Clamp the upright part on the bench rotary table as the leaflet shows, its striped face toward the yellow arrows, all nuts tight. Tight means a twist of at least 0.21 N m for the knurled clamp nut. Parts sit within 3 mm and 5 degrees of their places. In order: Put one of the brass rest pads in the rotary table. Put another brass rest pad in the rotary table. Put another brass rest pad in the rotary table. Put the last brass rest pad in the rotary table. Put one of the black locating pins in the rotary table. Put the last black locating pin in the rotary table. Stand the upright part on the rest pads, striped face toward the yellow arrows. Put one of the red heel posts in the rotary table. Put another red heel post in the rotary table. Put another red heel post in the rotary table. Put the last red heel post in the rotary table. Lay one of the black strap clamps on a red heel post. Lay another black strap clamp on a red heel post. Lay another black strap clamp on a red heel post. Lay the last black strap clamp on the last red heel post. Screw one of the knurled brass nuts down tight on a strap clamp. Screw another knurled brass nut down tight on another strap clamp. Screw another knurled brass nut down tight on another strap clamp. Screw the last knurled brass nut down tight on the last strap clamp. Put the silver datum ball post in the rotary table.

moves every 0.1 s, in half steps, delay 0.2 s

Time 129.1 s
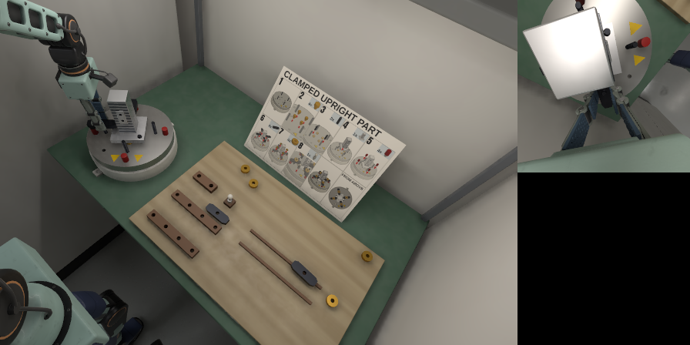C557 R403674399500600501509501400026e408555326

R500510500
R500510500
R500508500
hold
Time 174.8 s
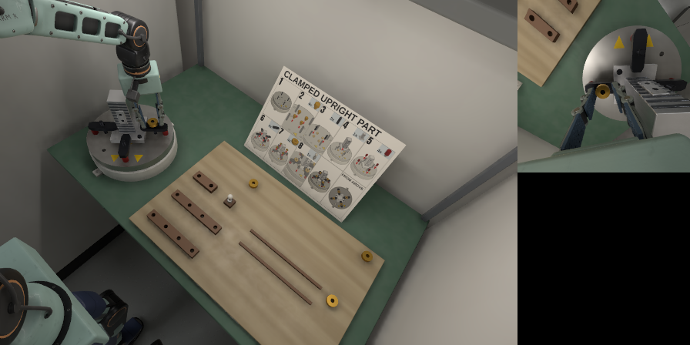C557 R439672402500600501408501462038e410560330

R500500500500398500500
R500500500500398500500
R500500500500398500500
R500500500500398500500
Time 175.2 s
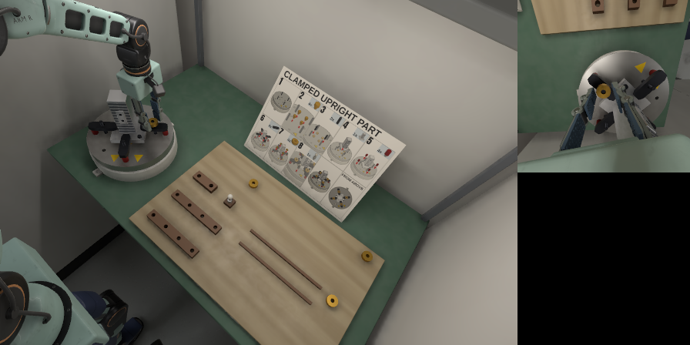C557 R439672402501600501461501408038e416558329

R502500499498398501500
R500500500498398501500
R500500500500398500500
R500500500500400500500
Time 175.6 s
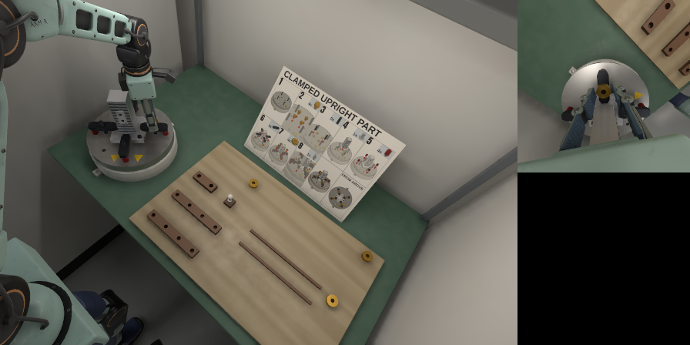C557 R439672402500600501538501407038e423557328

R500500500500400500500
R500502500500398500500
R500500500500398500500
R500500500500398500500
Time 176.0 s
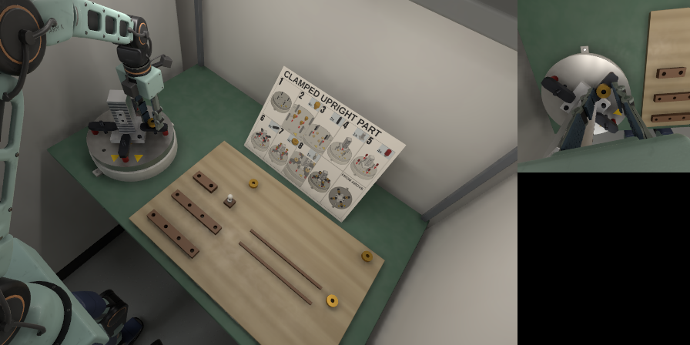C557 R439672402500600501592500461038e429557327

R500500500500398500500
R499502498498398501500
R500500500500398500500
R501500502500398500500
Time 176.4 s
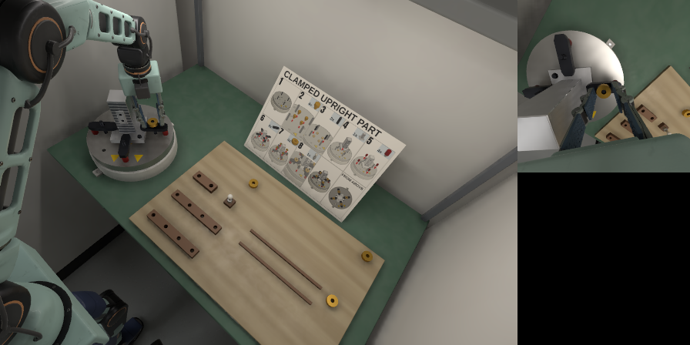C557 R439672402500600502593499537038e436557326

R500500500500398500500
R500500500500400500500
R499500498500398500500
R500500500500398500500
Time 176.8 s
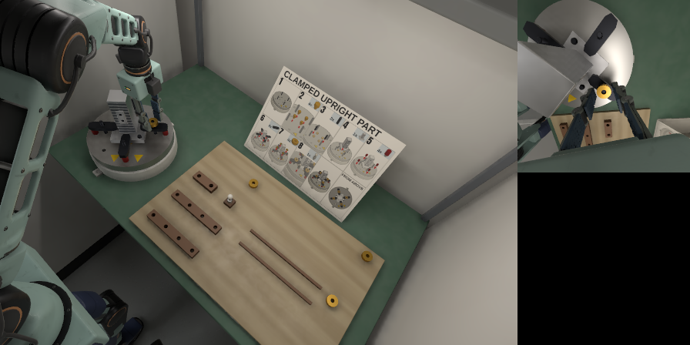C557 R439672402500600501540499592038e442559325

R500500500500398500500
R500500500500406500500
R500500500500442500500
R500500500500480500500
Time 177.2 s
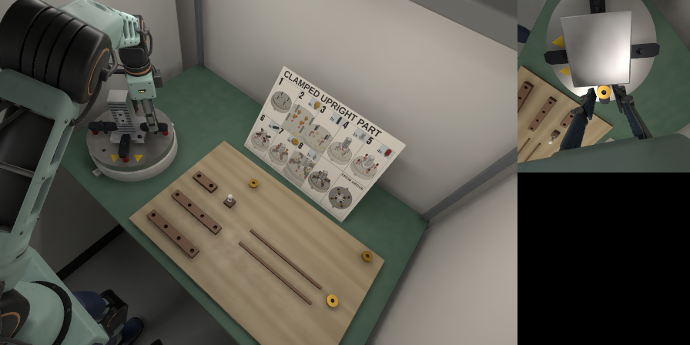C557 R439672402500600501463499593038e449562324

hold
hold
R500502500500522500480
R500502500500548500500
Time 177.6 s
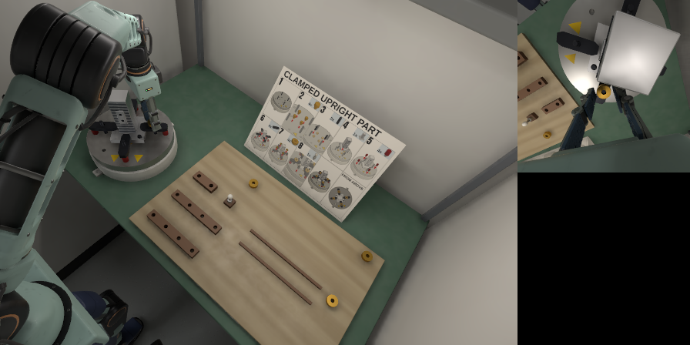C557 R439671402500600501440499580038e451563324

R500500500500572500500
R500498500500592500500
R500498500500602500500
R500498500500604500500
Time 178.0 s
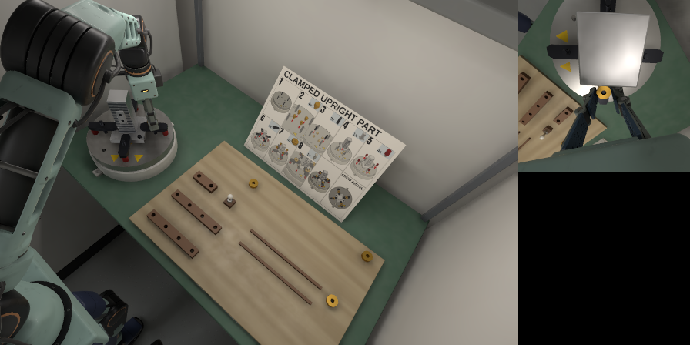C557 R439672402500600501469499595029e448561324

R500498500500602500500
R502498499500602500500
R502498499499602498500
R499498498499604498500
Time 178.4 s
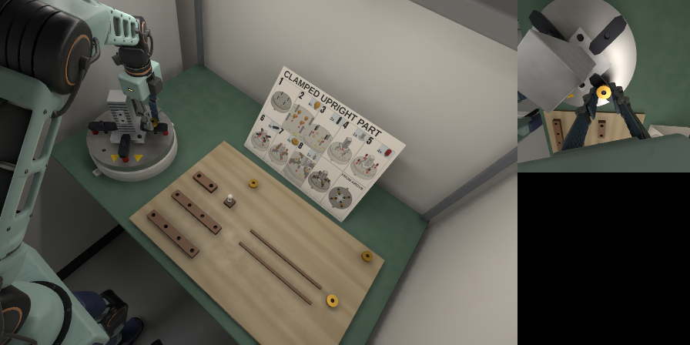C557 R439672403500600501546499589029e442559325

R499498498500602500500
R499498498500602500500
R499498498500602500500
R499498498500602500500
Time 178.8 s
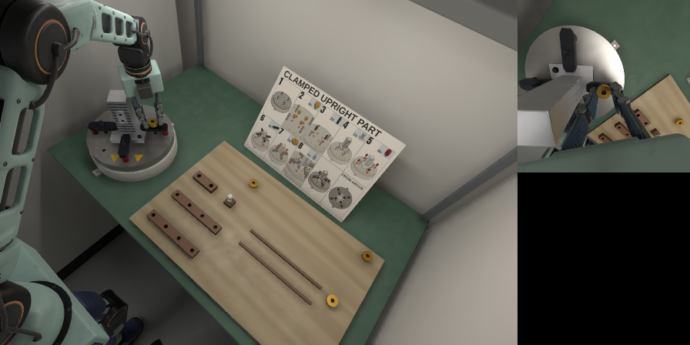C557 R439672403500600501595500531029e435558326

R499498498500602500500
R499498498500602500500
R499498498500602500500
R499498498500602500500
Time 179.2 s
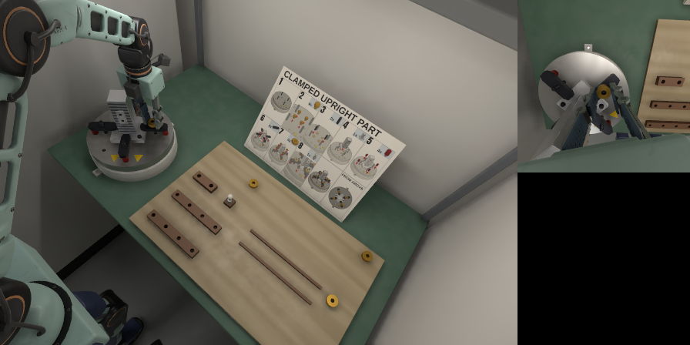C557 R439672403500600502589501454029e429557327

R499498498500602500500
R499498498500602500500
R497498500500602500500
R497498500500602500500
